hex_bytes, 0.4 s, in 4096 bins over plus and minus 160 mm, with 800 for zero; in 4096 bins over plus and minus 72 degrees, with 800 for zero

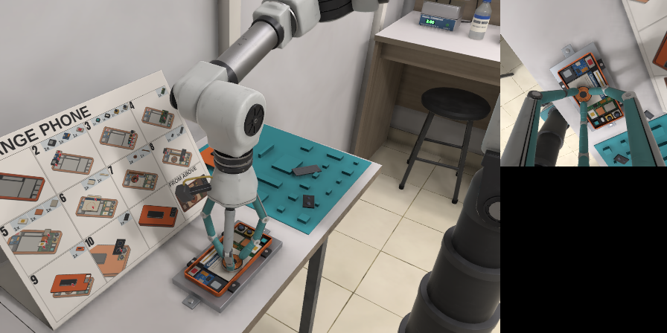R -17 585 566, 0 100 0, 9 0 100, 25, tips 0 -18 199, 16 9 199, -17 10 199. Base. Camera 626, 1 56 83, 100 -3 0

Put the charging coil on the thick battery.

803806822800800800F198007EE8038128078037EE80D803800800800
